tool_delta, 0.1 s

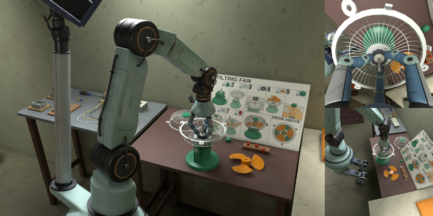R 135 648 1053, 0 100 1, 100 0 -4, 31, tips 0 -22 144, 25 8 145, -17 14 144. Base. Camera 797, -2 45 89, 100 5 0

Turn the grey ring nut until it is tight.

R501499512500499530485t500518491i471489485m522483485 B500500500
